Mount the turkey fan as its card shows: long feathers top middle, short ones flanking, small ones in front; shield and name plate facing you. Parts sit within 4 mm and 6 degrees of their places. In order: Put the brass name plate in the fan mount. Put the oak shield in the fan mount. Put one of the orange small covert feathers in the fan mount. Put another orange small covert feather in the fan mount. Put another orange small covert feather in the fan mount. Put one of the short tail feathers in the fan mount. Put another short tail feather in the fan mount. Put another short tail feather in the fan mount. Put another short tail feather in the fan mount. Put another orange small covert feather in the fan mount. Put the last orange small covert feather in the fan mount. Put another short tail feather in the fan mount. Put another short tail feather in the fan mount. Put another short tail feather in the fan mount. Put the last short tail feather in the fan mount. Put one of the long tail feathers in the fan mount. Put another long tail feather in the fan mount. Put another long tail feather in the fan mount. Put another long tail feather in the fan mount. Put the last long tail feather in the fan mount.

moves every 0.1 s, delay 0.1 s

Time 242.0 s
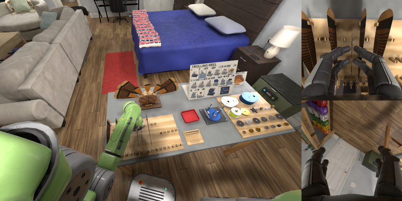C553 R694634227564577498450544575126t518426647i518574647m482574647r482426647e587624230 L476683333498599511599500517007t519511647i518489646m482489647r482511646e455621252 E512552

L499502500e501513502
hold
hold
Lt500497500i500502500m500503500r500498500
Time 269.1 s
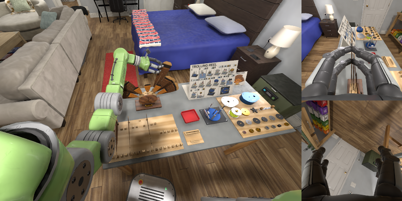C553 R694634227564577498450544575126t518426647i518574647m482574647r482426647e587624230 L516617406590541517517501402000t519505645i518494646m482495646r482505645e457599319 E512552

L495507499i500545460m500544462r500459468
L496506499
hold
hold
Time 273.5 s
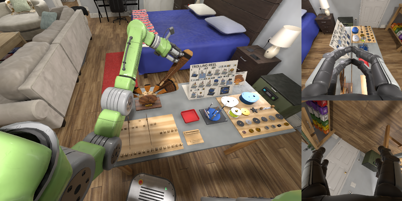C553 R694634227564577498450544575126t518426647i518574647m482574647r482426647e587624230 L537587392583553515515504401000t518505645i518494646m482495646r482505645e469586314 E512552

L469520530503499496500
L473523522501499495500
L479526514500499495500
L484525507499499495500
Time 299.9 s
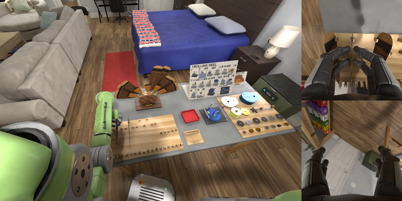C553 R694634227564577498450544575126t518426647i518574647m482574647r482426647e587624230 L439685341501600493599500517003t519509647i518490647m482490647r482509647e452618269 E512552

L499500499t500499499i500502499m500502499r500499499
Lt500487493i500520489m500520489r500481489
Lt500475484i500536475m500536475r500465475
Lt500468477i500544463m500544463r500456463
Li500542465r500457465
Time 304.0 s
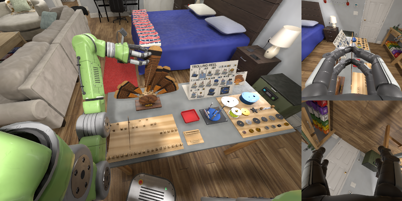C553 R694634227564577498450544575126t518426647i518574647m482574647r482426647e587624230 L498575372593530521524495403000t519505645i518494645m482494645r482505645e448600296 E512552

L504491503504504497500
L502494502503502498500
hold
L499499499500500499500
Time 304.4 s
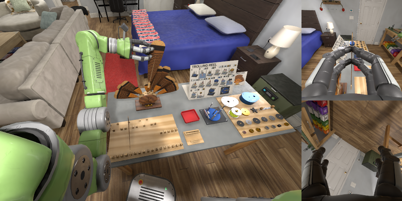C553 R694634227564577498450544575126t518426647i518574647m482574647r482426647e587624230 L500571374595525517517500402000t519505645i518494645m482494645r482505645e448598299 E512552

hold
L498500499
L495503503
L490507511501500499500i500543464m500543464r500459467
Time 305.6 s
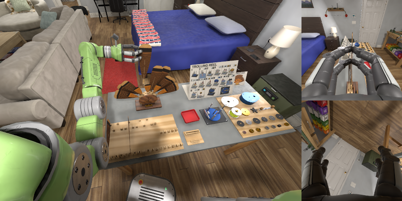C553 R694633227564577498450544575126t518426647i518574647m482574647r482426647e588624230 L485588397597515518518503402000t519505645i518494645m482494645r482505645e441597312 E512552

L502531508500499496500
L505527503500499497500
L505523500500500498500
L503519498500500498500
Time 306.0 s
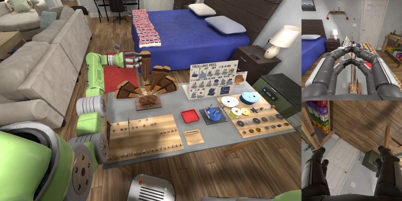C553 R694633227564577498450544575126t518426647i518574647m482574647r482426647e588624229 L485601402598508518518501402000t519505645i518494645m482494645r482505645e440601315 E512552

L502516498
L501514497
L501511497
L500510498
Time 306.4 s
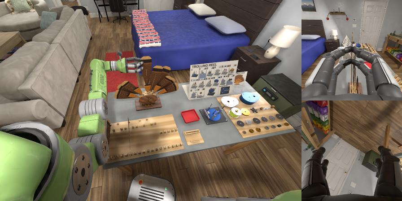C553 R694633227564577498450544575126t518426647i518574647m482574647r482426647e587624230 L486608401598506518518501402000t519505645i518494645m482494645r482505645e441604314 E512552

L500508499
L499506499
L499504499
L499502499
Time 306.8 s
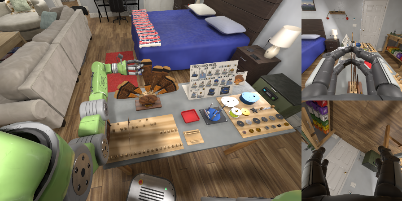C553 R694633227564577498450544575126t518426647i518574647m482574647r482426647e587624230 L487612401598507518518501402000t519505645i518494645m482494645r482505645e441606314 E512552

hold
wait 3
L499499498
hold
hold
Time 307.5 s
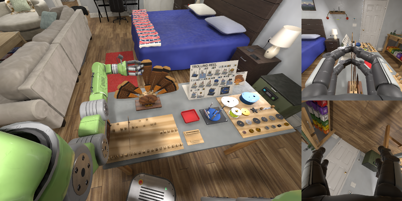C553 R694633227564577498450544575126t518426647i518574647m482574647r482426647e587624230 L487613401598507518518501402000t519505645i518494645m482494645r482505645e441606314 E512552

hold
L499500499500501499500
L500501499
L500503499
L499504499
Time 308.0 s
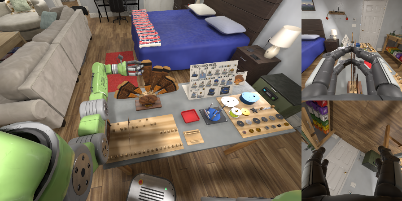C553 R694633227564577498450544575126t518426647i518574647m482574647r482426647e587624230 L487613401598506517517501402000t519505645i518494645m482494645r482505645e441606315 E512552

L499506499
L499507498
L499505498
hold
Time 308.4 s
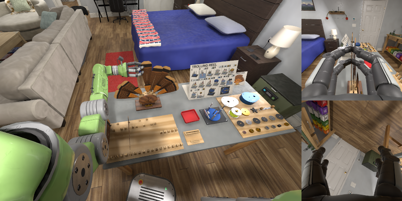C553 R694633227564577498450544575126t518426647i518574647m482574647r482426647e587624230 L487616401598506517517501402000t519505645i518494645m482494645r482505645e441606315 E512552

hold
L500504499
L500508499
L500510499
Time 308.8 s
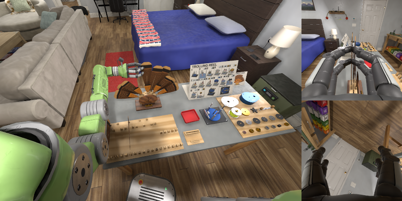C553 R694633227564577498450544575126t518426647i518574647m482574647r482426647e587624230 L487618401598506517517501402000t519505645i518494645m482494645r482505645e441607315 E512552

L499510499
L499508499
L499506499
hold
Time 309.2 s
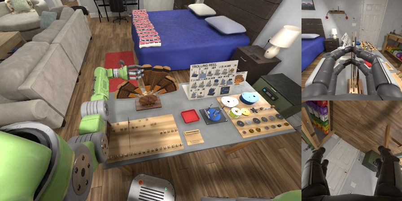C553 R694633227564577498450544575126t518426647i518574647m482574647r482426647e588624230 L487621401598506517517501402000t519505645i518494645m482494645r482505645e441607315 E512552

L500503498
hold
hold
L500501499t500477486i500535475m500535475r500467478
L499499499t500492496i500514493m500514493r500487494
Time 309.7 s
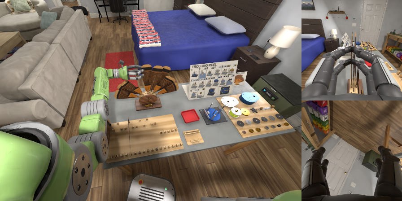C553 R694634227564577498450544575126t518426647i518574647m482574647r482426647e588624230 L487621401598506518518501402000t519505645i518494645m482494645r482505645e441607316 E512552

Lt500501500i500500501m500500501r500500501
L497499498t500501500i500499500m500499500r500501500
L492499497t500501499i500499499m500499499r500501499
L485499496t500501499i500499499m500499499r500501499
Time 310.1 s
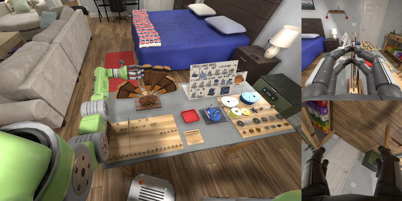C553 R694633227564577498450544575126t518426647i518574647m482574647r482426647e587624230 L486621401598506517517501402000t519508646i518492647m482492647r482508646e441607315 E512552

L476498495t500502499i500498499m500498499r500502499
L472498494t500502500i500498500
L477499492498499501500i500497500m500497500r500502500
L487499490496497503500t500502501i500497501m500497501r500503501
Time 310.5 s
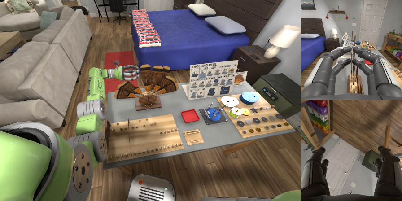C553 R694633227564577498450544575126t518426647i518574647m482574647r482426647e587624230 L478621399598506518518501402003t519509645i518490645m482491645r482509645e437607315 E512552

L498500487494495505500t500503502m500497501
L506501485492493506500i500498501r500503502
L513503483490491507500t500502501r500502501
L516504483489490508500
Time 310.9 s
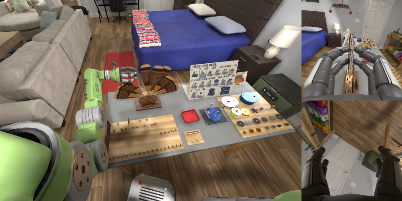C553 R694633227564576498450544575126t518426647i518574647m482574647r482426647e588624229 L476622395596514524525494403009t519512646i518488646m482488646r482512646e438611306 E512552

L516505485488490509500
L515506487488490509500
L512509489488489508500
L509512489488489508500
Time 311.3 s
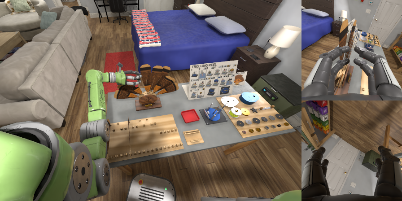C553 R694634227564577498450544575126t518426647i518574647m482574647r482426647e587624230 L482625389588532534541482411010t519513647i518487647m482487646r482513647e444616294 E512552

L504515489488489508500
L499518488488489508500
L495521489487489508500
L493522490487490509500
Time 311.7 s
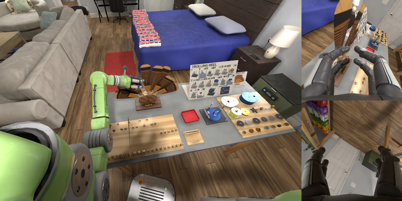C553 R694634227564577498450544575126t518426647i518574647m482574647r482426647e587624230 L484632385577548541558473423010t519513647i518487647m482487646r482513647e449618285 E512552

L491522491488490509500
L490522492488489509500
L489520494487489508500
L488519496487489508500
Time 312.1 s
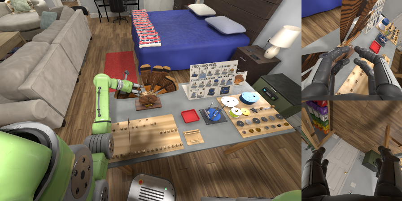C553 R694634227564577498450544575126t518426647i518574647m482574647r482426647e587624230 L481642382563565542573468439010t519513647i518487647m482487646r482513647e451618281 E512552

L487518494487490509500
L488517489487490509500
L488514484487489509500
L487513481487489509500
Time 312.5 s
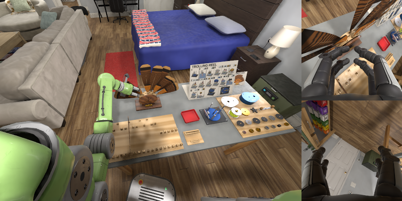C553 R694634227564577498450544575126t518426647i518574647m482574647r482426647e587624230 L475650379548580537585468458010t519513647i518487647m482487646r482513647e452616281 E512552

L487513479487490509500
L488513479487490509500
L488513478487489509500
L488513478487489509500t500498500i500501500m500501500r500498500
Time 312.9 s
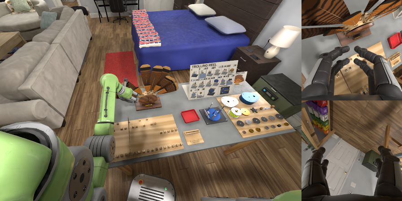C553 R694634227564577498450544575126t518426647i518574647m482574647r482426647e587624230 L470656370532591527594473478010t519513647i518487647m482487646r482513647e453614278 E512552

L487513477487490509500t500496498i500506498m500505498r500495498
L488514476487490509500t500499500i500501500m500501500r500499500
L488514477488490508500
L488514478488490508500r500501501
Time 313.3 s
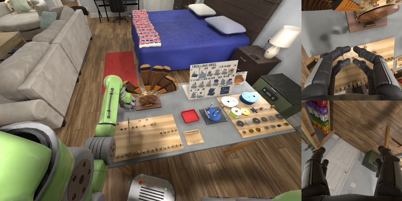C553 R694634227564577498450544575126t518426647i518574647m482574647r482426647e587624230 L465662360516598513599484497004t519510646i518490646m482490645r482510646e455612276 E512552

L489514480489491507500
L491514483490492506500
L492517485492494505500
L494519488494496504500
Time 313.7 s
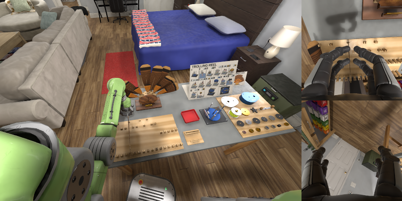C553 R694634227564577498450544575126t518426647i518574647m482574647r482426647e587624230 L460669352505600498599495513008t519512647i518488647m482489646r482511647e455611276 E512552

L496520491496497503500
L498518495
L499516498500500500500
L499512499
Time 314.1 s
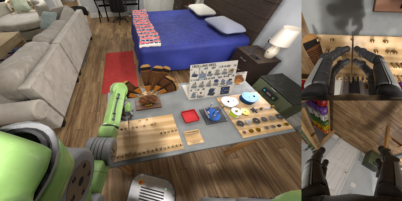C553 R694634227564577498450544575126t518426647i518574647m482574647r482426647e587624230 L459677348501600492598500518008t519512647i518488647m482489646r482511647e455613276 E512552

L499507499
hold
hold
hold
L500502499501500500500
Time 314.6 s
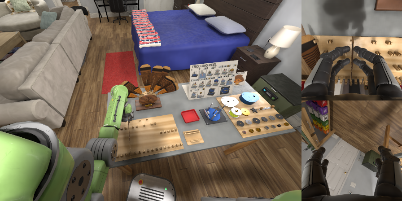C553 R694634227564577498450544575126t518426647i518574647m482574647r482426647e587624230 L459680348501600492598500517008t519512647i518488647m482489646r482511647e455614276 E512552

L501505500
L500507499
L499507499
L499507499
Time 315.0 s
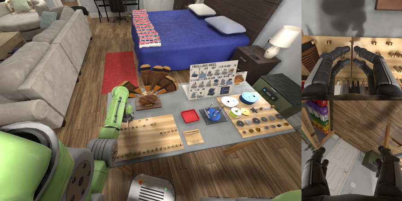C553 R694634227564577498450544575126t518426647i518574647m482574647r482426647e587624230 L459683348501600493598500517008t519512647i518488647m482489646r482511647e456615276 E512552

L498505499t500497500i500503500m500502500r500497500
L498503499t500495500i500505500m500504500r500495500
Lt500495500r500495500e499509497
Lt500495500i500505500m500504500r500495500
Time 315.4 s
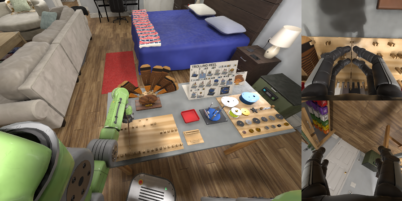C553 R694634227564577498450544575126t518426647i518574647m482574647r482426647e587624230 L459685348501600493598500517001t519508647i518491647m482491646r482508647e456616275 E512552

Lt500499500i500501500m500504500r500499500
Lt500488493i500519490m500518491r500482490
Lt500475484i500536475m500534476r500465475
Lt500467475i500545461m500544462r500455461
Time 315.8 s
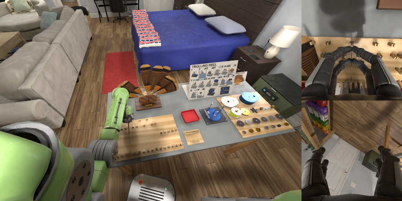C553 R694634227564577498450544575126t518426647i518574647m482574647r482426647e587624230 L459685348501600493598500517000t519506646i518493646m482493646r482506646e456617275 E512552

Lt500468477i500544463m500542464r500456463
L498500499m500542465r500457464
hold
hold
hold
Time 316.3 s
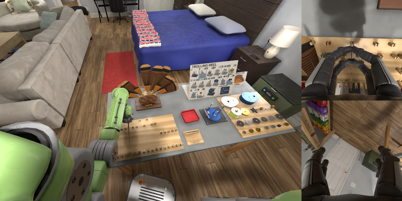C553 R694634227564577498450544575126t518426647i518574647m482574647r482426647e587624230 L459685348501600493598500517000t519505645i518494646m482494645r482505645e455617275 E512552

L499491500
L499481500
L499474499502501499500
L500471499503502498500
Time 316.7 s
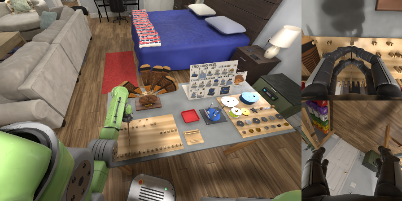C553 R694634227564577498450544575126t518426647i518574647m482574647r482426647e587624230 L459681348501600493598500517000t519505645i518494646m482494645r482505645e455616275 E512552

L501469501505504496500
L502468502507506495500
L503466503509509493500
L504464503511510492500
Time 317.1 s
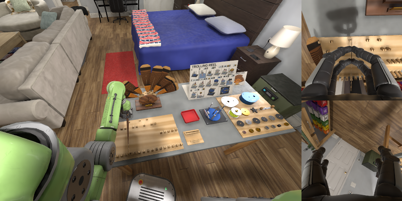C553 R694634227564577498450544575126t518426647i518574647m482574647r482426647e587624230 L460668349506600501599494511000t519505645i518494646m482494645r482505645e455612271 E512552

L504464504512510491500
L504465503512511491500
L504466504512511491500
L504466504512511491500
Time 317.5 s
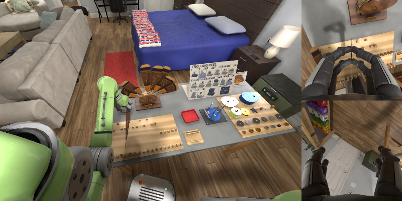C553 R694634227564577498450544575126t518426647i518574647m482574647r482426647e587624230 L463653351519597517598482494000t519505645i518494646m482494645r482505645e454613267 E512552

L504467504512511491500
L505467504512511491500
L504468504512511491500
L504468505512511491500
